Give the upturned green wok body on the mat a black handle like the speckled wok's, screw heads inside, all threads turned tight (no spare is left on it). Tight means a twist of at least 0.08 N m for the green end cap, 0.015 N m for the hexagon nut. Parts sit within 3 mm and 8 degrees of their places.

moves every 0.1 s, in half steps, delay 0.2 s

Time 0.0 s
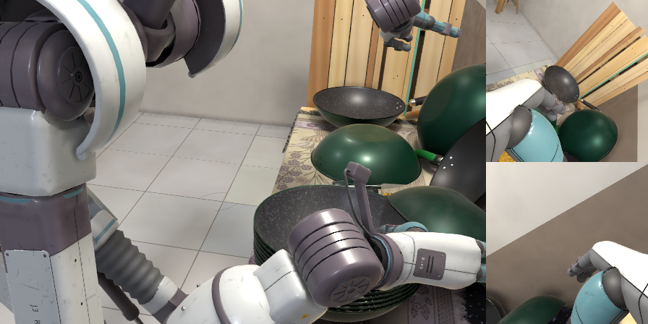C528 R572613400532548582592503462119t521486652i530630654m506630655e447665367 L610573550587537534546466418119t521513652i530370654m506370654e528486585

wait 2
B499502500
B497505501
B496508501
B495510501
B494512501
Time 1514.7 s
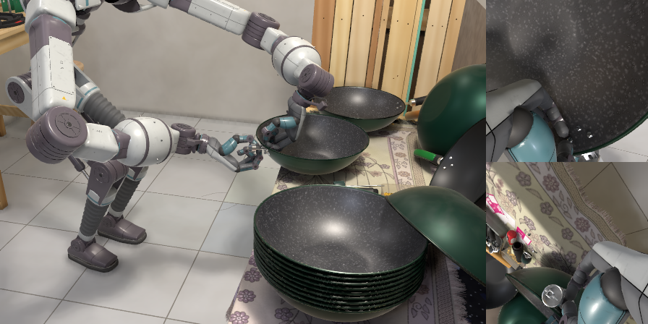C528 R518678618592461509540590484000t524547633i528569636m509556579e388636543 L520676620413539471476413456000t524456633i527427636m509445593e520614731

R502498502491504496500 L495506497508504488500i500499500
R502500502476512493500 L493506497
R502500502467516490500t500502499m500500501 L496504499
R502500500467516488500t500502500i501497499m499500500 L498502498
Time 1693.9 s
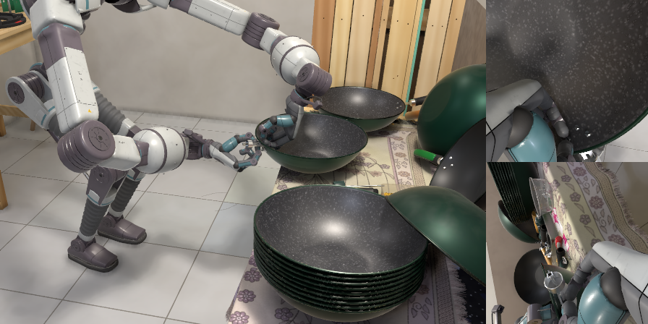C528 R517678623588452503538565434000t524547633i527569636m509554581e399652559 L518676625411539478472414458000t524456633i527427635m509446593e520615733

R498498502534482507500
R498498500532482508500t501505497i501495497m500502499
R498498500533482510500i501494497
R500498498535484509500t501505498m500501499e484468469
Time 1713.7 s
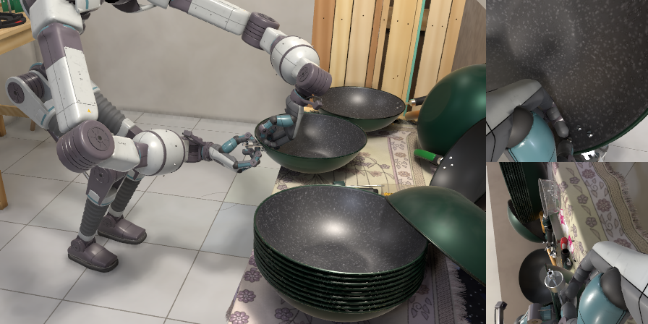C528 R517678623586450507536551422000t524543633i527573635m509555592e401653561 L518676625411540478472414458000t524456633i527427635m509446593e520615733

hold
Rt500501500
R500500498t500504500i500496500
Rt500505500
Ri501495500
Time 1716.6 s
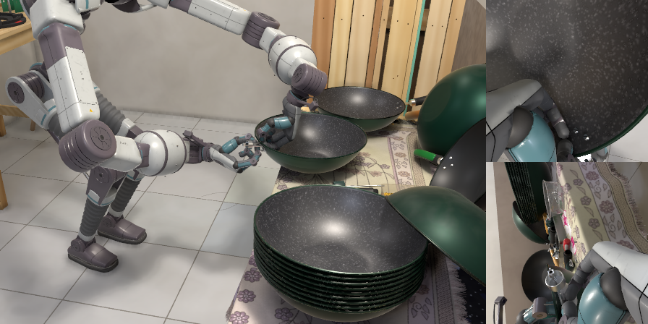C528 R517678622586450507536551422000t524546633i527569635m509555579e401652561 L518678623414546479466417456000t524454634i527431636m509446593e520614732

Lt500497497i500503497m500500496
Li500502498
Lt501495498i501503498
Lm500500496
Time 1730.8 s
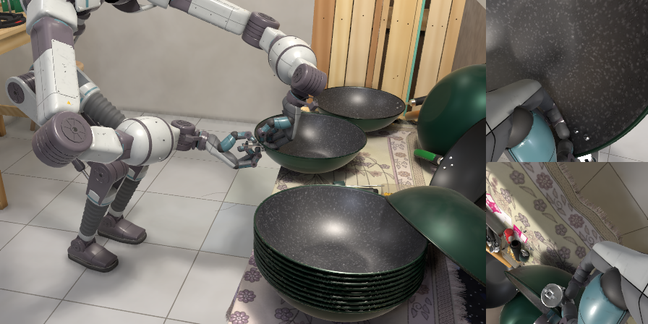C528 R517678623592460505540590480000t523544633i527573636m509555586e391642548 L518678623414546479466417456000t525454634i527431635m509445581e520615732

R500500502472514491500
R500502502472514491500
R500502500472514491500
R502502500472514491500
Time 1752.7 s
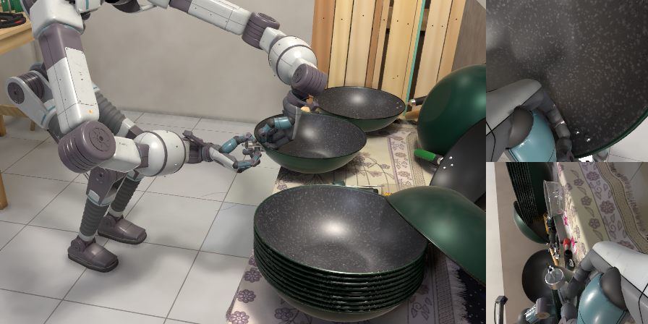C528 R516678623586450508537551422000t524543633i527573636m508555593e400653561 L518678624414546479467417456000t524451632i528433635m509446585e520615733

Ri500500499 L498494500m500499506
R500498500
Lt500501500m500499502
R500500500 Lm500500501
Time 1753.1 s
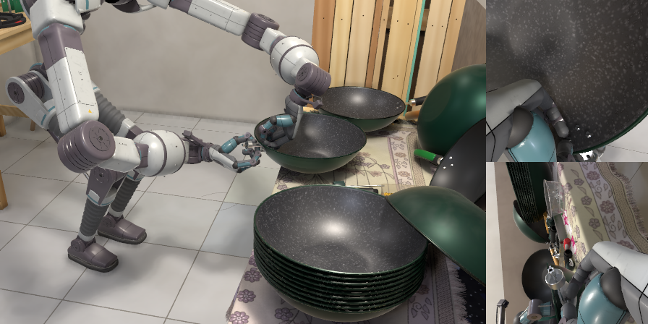C528 R516678623586450508537551422000t524543633i527573635m508555593e400653561 L518676624412540475473413457000t524456633i527427635m509447591e520616734

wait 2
R500500498t500502500i500498500
R501500496t500505500i500496500
Ri500496500
Rt500504500i500495500
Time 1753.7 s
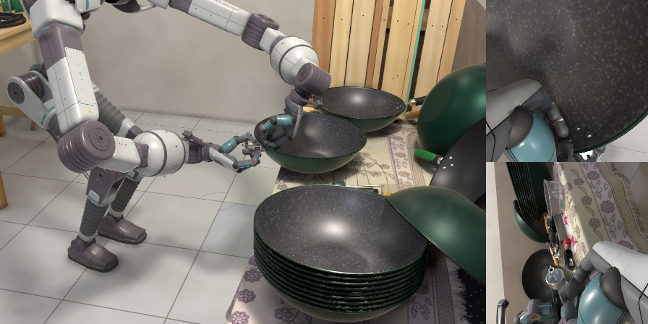C528 R516678623586450508537551422000t524544633i527572635m508555593e400653561 L518676624412540475473414457000t524456633i527427635m509446593e520616734

Rt500504500i500500501
Rt501501499i501498499m500500499
R500500500t501504497i501495497m500500496
hold
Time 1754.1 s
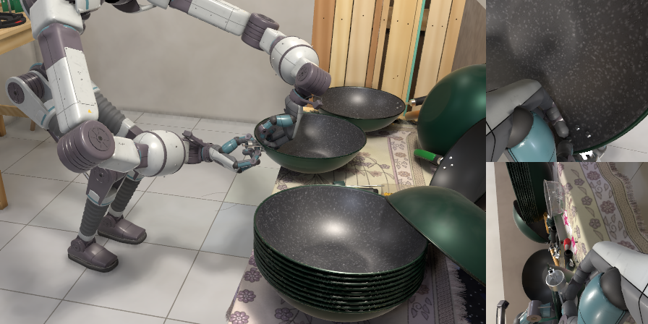C528 R516678622586450508537551422000t524548634i527570636m508555593e400653561 L518676624412540475473414457000t524456633i527427635m509446593e520616734

Rt500502498i500497498m500500496
Rm500500496
Rm500500496
Rm500500496
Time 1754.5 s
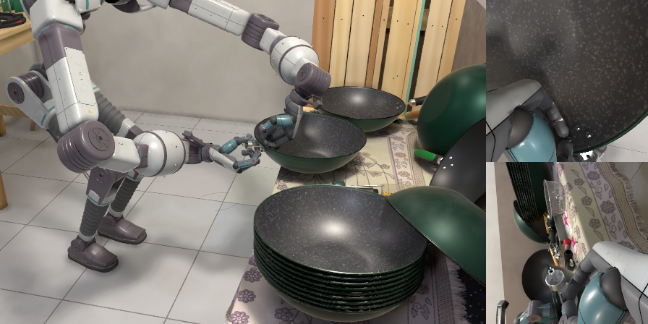C528 R517678622586450508537551422000t524547633i527570636m508555588e400653561 L518676624412540475473414457000t524456633i527427635m509446593e520616734

R500500500502498500500
R498500500515492503500m500500496
R498500500526488509500e489482478
R498500500533484510500
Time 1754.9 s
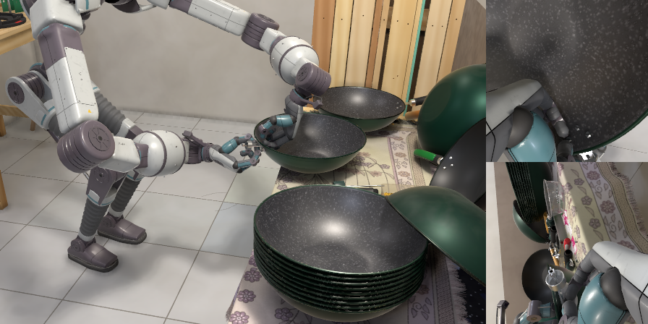C528 R517678622586450508538552424000t524547633i527570635m508555584e399652560 L518676624412540475473414457000t524456633i527427635m509446593e520616734

R498500500535484509500
R498500502535484509500
R500498500533482510500i501496498
R500498500533482510500t502504498m500501499
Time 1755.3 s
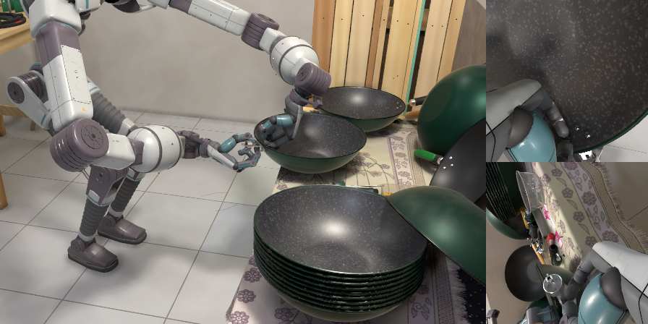C528 R516678623589454505541574446000t523546633i527570635m508555581e396648555 L518676624412540475473414457000t524456633i527427635m509446593e520616734

R498498500533482510500t502505498m500501498
R498498500533482510500i501495497
R500498498531484510500t502506498i501494497e486468470
R500498498520490506500t501507497
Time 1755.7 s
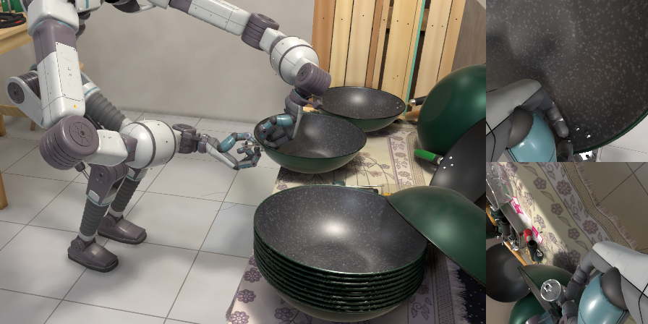C528 R516678623591459506541587472000t524547633i528570635m508556580e391643549 L518676624412539475473413457000t524456633i527427635m509446593e520616734

Ri501493496m500500499
hold
Rt502507497i501492496
Rt501505498i501494497
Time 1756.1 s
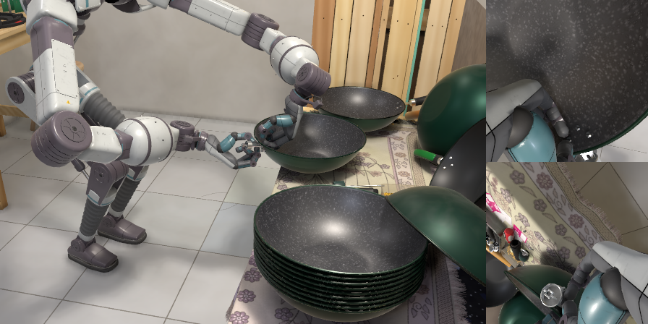C528 R516678623592460506540590482000t523547633i527570635m509556579e390640546 L518676624412540475473414457000t524456633i527427635m509446593e520616734

Rt500502499i500498499
Rt500499500i500501500
hold
Rt500498500i500502500
Rt500497500i500503500m500499503
Rm500500507
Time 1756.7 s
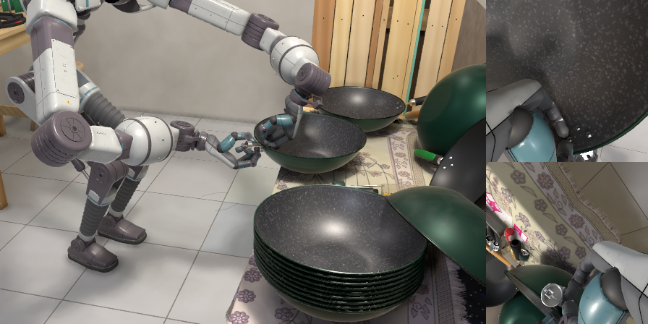C528 R516678623592460507540590482000t523546633i527571636m509556578e390640546 L518676624412540475473414457000t524456633i527427635m509446593e520616734

Rt501498500m500501508
Rm500500508
R500500500489506496500m500500507
R500502498476512495500m500499505
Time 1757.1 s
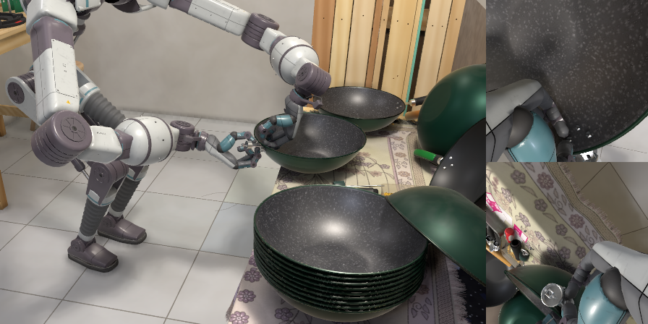C528 R516678623592460507540590482000t524544633i527573636m509556587e390640546 L518676624412540475473414457000t524456633i527427635m509446593e520616734

R498504500472514493500m500499504
R498502500472514491500
R500502500472514491500
R502502500472514491500
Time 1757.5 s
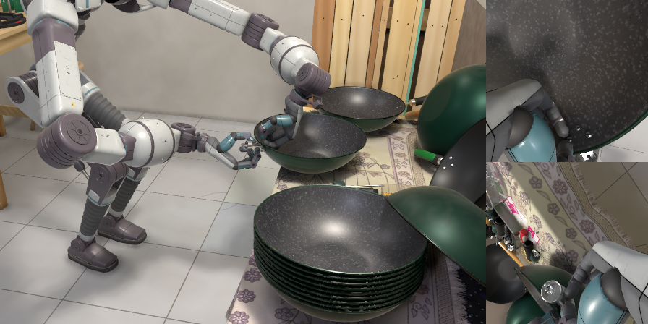C528 R516678622590457506542582461000t524543633i527573636m509554593e393644550 L518676624412540475473414457000t524456633i527427635m509446593e520616734

R500500502472514491500
R500502500472514491500e521516522
R500502500474514491500
R504500499474514491500
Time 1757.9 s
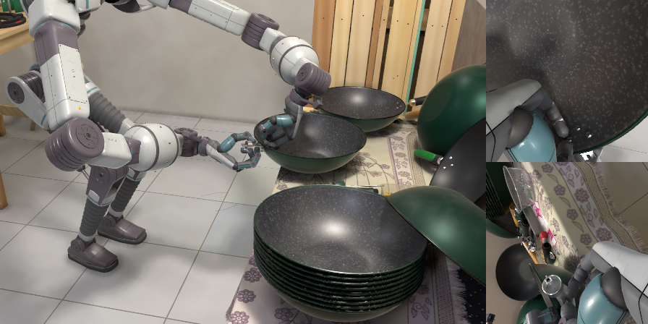C528 R516678622588454507541569440000t524543633i527573636m509554593e396648555 L518676624412540475473414457000t524456633i527427635m509446593e520616734

R504500501472514491500
R502500500474514493500
R500500500485508495500
hold
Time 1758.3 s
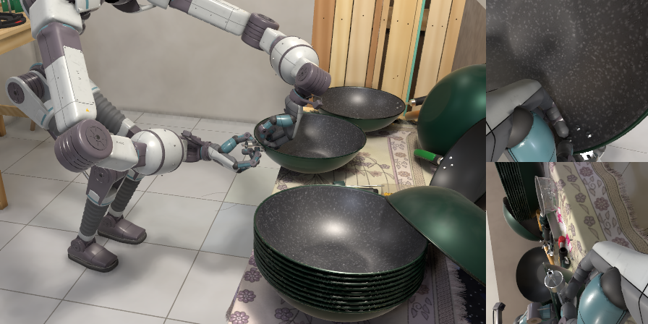C528 R516678622586450508537553424000t524543633i527573635m509554593e400652560 L518676624412540475473414457000t524456633i527427635m509446593e520616734

R500500500
hold
Rt500502500i500498500
Rt500505500i500495500
hold
Rt500504500i501495500
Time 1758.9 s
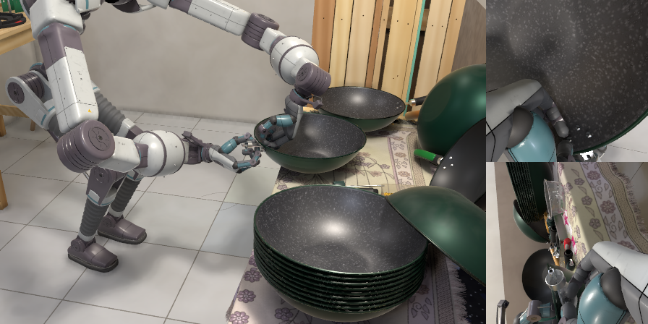C528 R516678622586450508537551422000t524544633i527572636m509554593e400652561 L518676624412540475473414457000t524456633i527427635m509446593e520616734

Rt500499500i500500499
Rt500501499i500497498m500500499
Rt501504497i501494496m500500496
Rt501507496i502492496
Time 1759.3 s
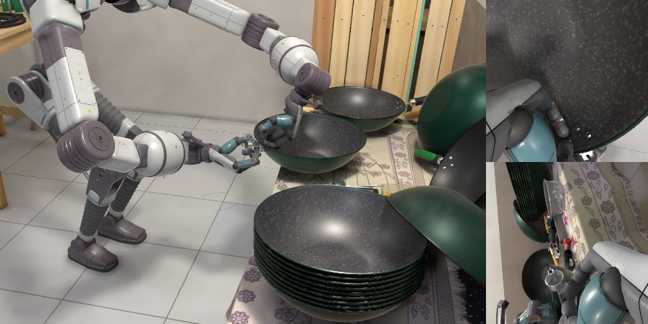C528 R516678622586450508537551422000t524547633i527570636m509554593e400652561 L518676624412540475473414457000t524456633i527427635m509446593e520616734

Rm500500496
Rm500500496
Rm500500496
Rm500500496
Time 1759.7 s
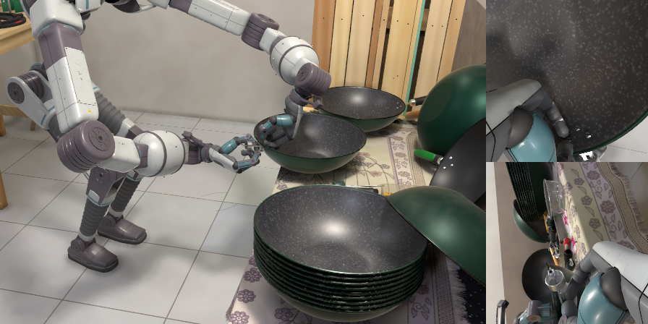C528 R516678622586450508537551422000t524547633i528569636m509554588e400652561 L518676624412540475473414457000t524456633i527427635m509446593e520616734

Rm500500496
R500498500502500500500
R498498500513494504500m500500496
R498498500526486509500
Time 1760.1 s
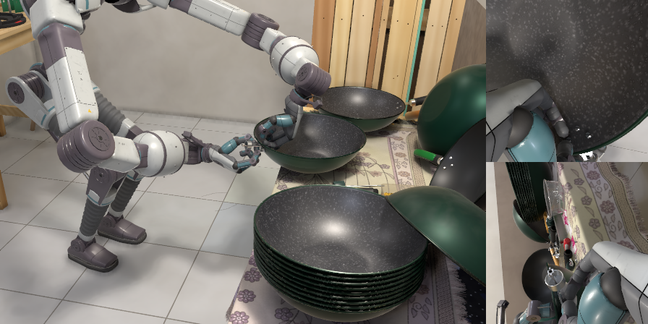C528 R516678622586450508537551422000t524547633i528569636m509554583e400652561 L518676624412540475473414457000t524456633i527427635m509446593e520616734

R498498500533484510500
R500498500535484509500m500501498e486476470
R500498500535484509500t502506497i500493496
R500498500535482509500t502507497
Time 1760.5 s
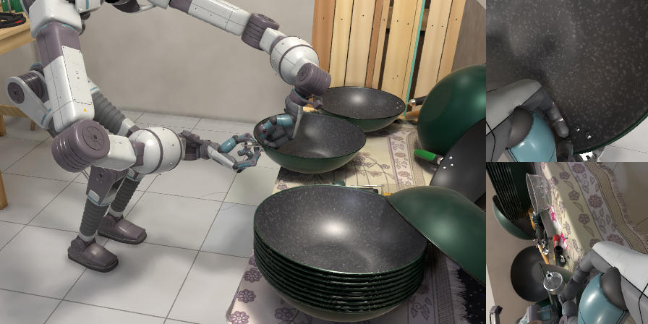C528 R516678622588453507541567437000t523547633i528569636m509554580e397649556 L518676624412540475473414457000t524456633i527427635m509446593e520616734

R498498500535482509500t502504498i500495497
R498498500533482510500i501496498m500501500
R498498500533482510500t502503498
R500498498531484510500t502504498
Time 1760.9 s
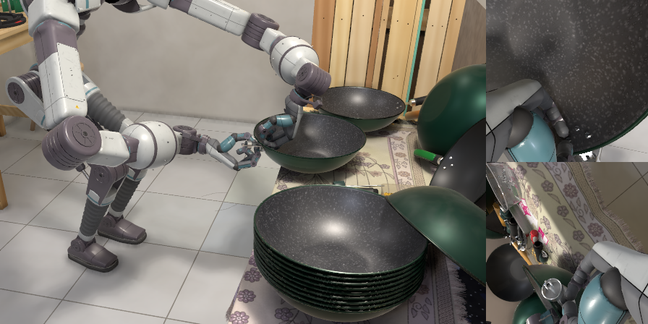C528 R516678623590457506542583463000t523546633i527569636m509555579e392644550 L518676624412539475473413457000t524456633i527427635m509446593e520616734

R500498498520490506500t502505498i501495497
Ri501494497
Rt502505498
Rt502506497i501492496
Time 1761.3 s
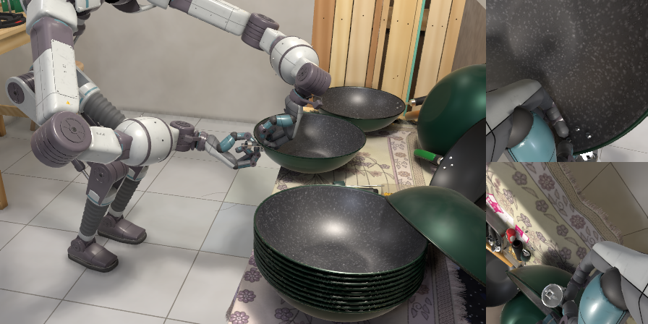C528 R516678622591460506540590482000t523547633i528570636m509556579e389641546 L518676624412540475473414457000t524456633i527427635m509446593e520616734

Rt502505498i501494497
Rt500502499i500498499
Rt500499500i500501500
hold
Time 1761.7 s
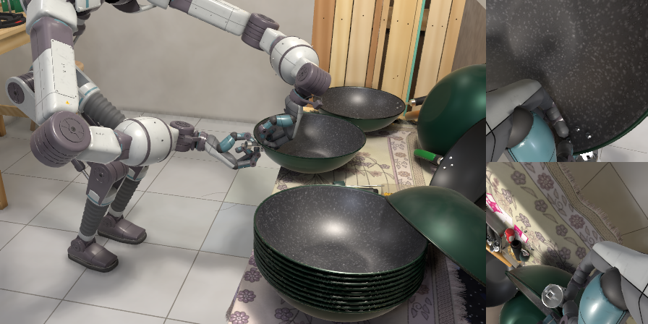C528 R516678622591460506540590482000t523547633i527570636m509556579e389641546 L518676624412540475473414457000t524456633i527427635m509446593e520616734

Rt500498500i500501500
Ri500502500
Rt501498501i500503500m500499504
Rm500498508
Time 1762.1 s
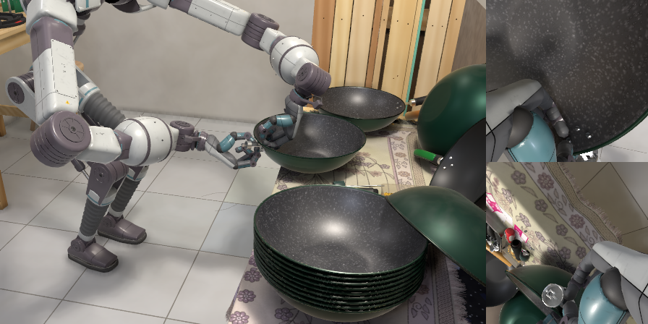C528 R516678622591460507540590482000t523545633i527571636m509556579e389640546 L518676624412540475473414457000t524456633i527427635m509446593e520616734

R500500500498500500500m500498509
R500502500489506498500m500499509
R498502500478510494500m500500506
R498502500472514491500m500501504e518518521
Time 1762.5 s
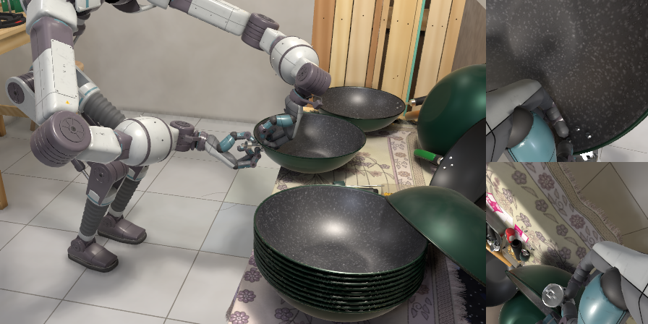C528 R516678622591460506540589478000t524544633i527573636m509554588e390641547 L518676624412540475473414457000t524456633i527427635m509446593e520616734

R500502498472514491500
R502500500472514491500m500500501
R500504500472514491500m500500501
R500502502472514491500
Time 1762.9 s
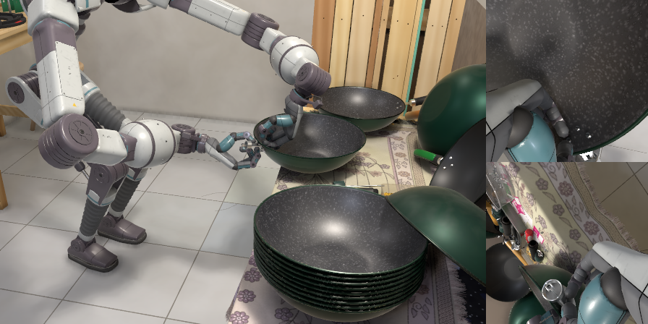C528 R516678622590456507542579456000t524544633i527573636m509555592e393645551 L518676624412540475473414457000t524456633i527427635m509446593e520616734

R502500500472516491500
R502498500474514491500i499500499
R502500500474514491500
R502500502472514491500e523514522
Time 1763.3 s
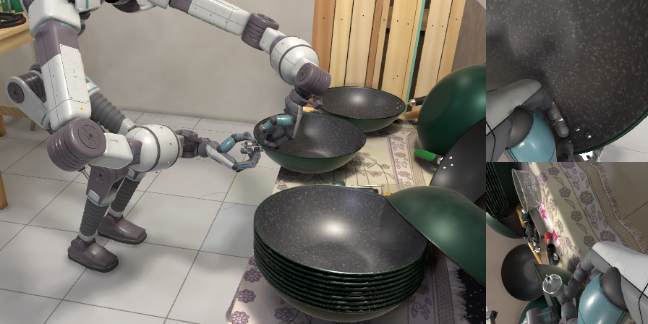C528 R516678622587452508540563434000t524544633i527573635m509554593e397649556 L518676624412540475473414457000t524456633i527427635m509446593e520616734

R502502502474514493500
R502500500485508495500
hold
hold
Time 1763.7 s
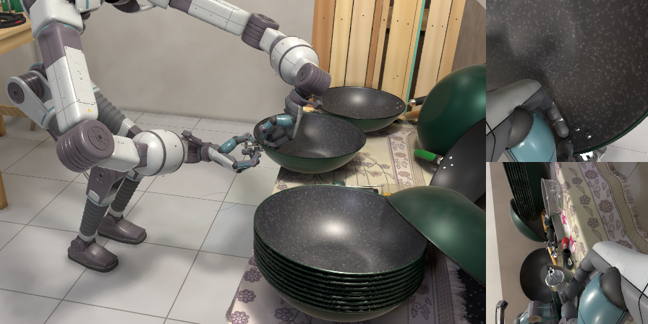C528 R516678622586450508537551422000t524544633i527573635m509555593e400652560 L518676624412540475473414457000t524456633i527427635m509446593e520616734

hold
Rt500502500i500499500
Rt500505500i500496501
hold
Rt501504500i501495500
Rt500500499
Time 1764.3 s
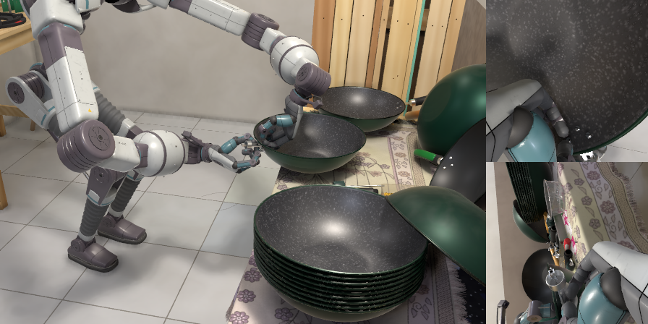C528 R516678622586450508537551422000t524546634i527571636m509554593e400652560 L518676624412540475473414457000t524456633i527427635m509446593e520616734

R500500500t501504497i501494497m500500499
Rt502510494i502490494m500499496
Rt502514492i502487491
Rm500500496
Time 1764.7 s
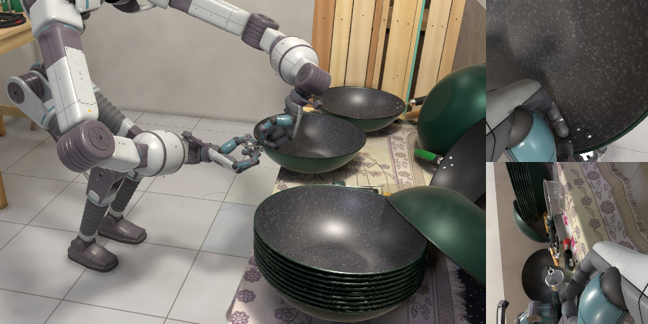C528 R516678622586450508537551422000t524547633i527570636m509554592e400652560 L518676624412540475473414457000t524456633i527427635m509446593e520616734

Rt502515492i503486491m500500496
Ri503486492m500500496
Rm500500496
hold
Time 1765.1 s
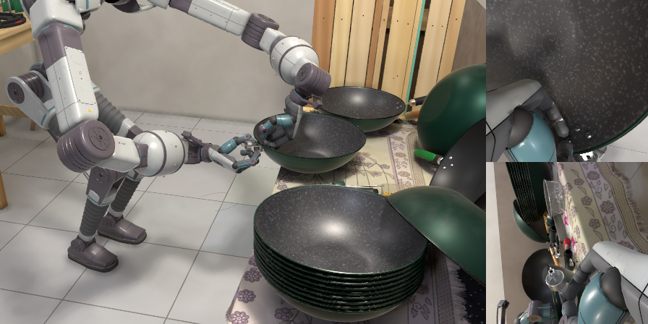C528 R516678622586450508537551422000t524547633i527570636m509554587e400652560 L518676624412540475473414457000t524456633i527427635m509446593e520616734

Rm500500496
R500500500502500500500
R500500500513494504500m500500496
R500498502526488509500
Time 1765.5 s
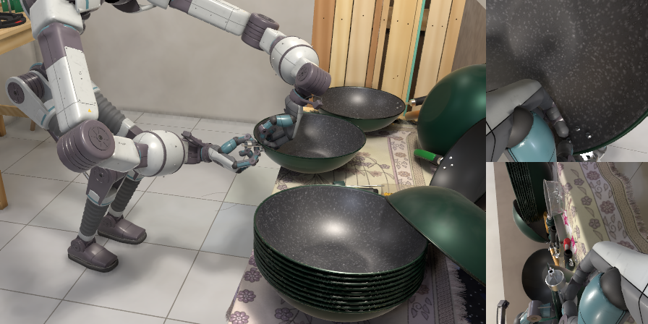C528 R516678622586450508537551423000t524547634i527570636m509554582e400652560 L518676624412540475473414457000t524456633i527427635m509446593e520616734

R498498500533484510500m500501498
R498500500532484508500
R500500500520490506500
R500500500507496503500
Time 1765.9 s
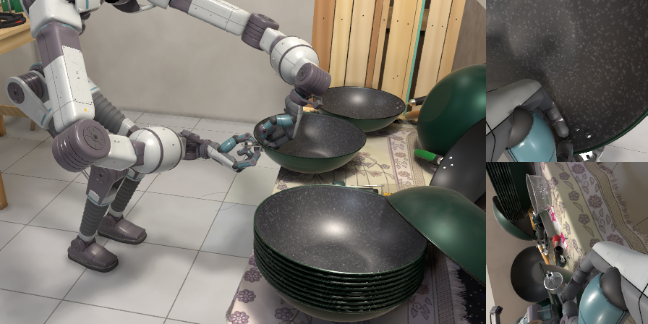C528 R516678622588453507541567438000t522547634i528570636m509555579e396649556 L518676624412540475473414457000t524456633i527427635m509446593e520616734

hold
hold
R500500500513492504500
R498500500528486509500e489478476
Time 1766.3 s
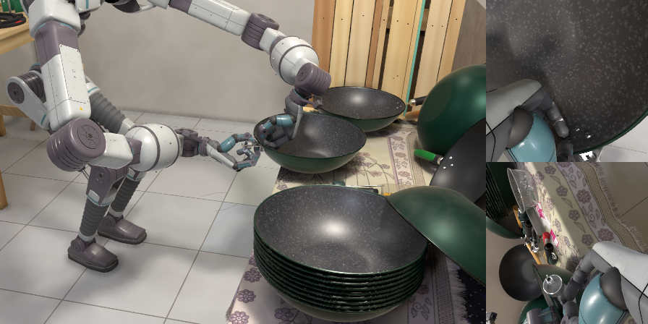C528 R516678622588454506541571443000t522547634i528569636m509555579e396648555 L518676624412540475473414457000t524456633i527427635m509446593e520616734

R498500500535484509500t505514492m500501500
R498500500532484508500
R498498500520490506500
hold
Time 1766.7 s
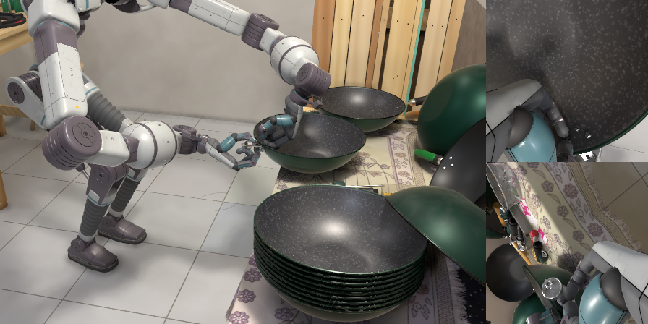C528 R516678623590457506542583462000t522547634i528569636m509555579e392644550 L518676624412540475473414457000t524456633i527427635m509446593e520616734

hold
R500500500511494502500
R500498500522488506500
R500498500524488507500
